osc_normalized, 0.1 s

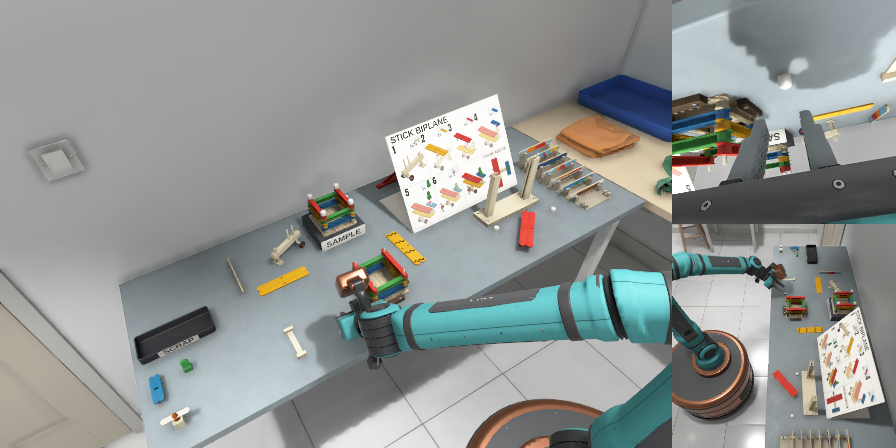R 617 79 66, 65 -33 -68, 45 89 0, 32. Base. Camera 214 519 902, 51 -53 -67, -77 -63 -9

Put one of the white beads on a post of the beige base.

[0.007, -0.003, -0.018, 0.000, 0.000, 0.000, 0.41, 0.000, 0.000, 0.000]
